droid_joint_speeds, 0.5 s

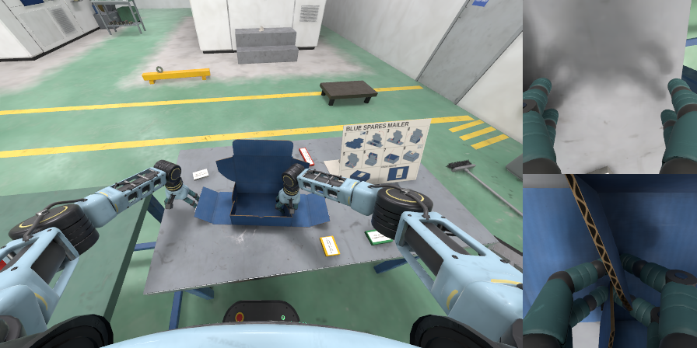R joints 61 18 -92 60 71 -67 -43, 509 -111 19, -1 1 -100, 2 100 1, 0, tips 18 3 126, 19 16 128, -19 6 125, -19 -7 125. L joints 54 41 -76 60 66 -69 -71, 524 347 27, 0 9 -100, 3 100 9, 112, tips 19 66 131, 19 -66 131, -19 -66 131, -19 66 131. Torso joints 810. Base. Head 0 50. Camera 125 0 707, 64 0 -76, 0 -100 0

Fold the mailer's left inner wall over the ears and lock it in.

[0.00, 0.00, 0.00, 0.00, 0.00, 0.00, 0.00, 1.00, 0.000, 0.000, 0.000, 0.000, 0.000, 0.000, 0.000, 0.000, 0.000, 0.000, 0.000, 0.000, -0.04, -0.11, 0.02, 0.04, -0.01, 0.02, 0.12, 0.00, 0.000, 0.000, 0.000, 0.000, 0.000, 0.000, 0.000, 0.000, 0.000, 0.000, 0.000, 0.000, 0.000, 0.000, 0.000, 0.000, 0.00, 0.00]
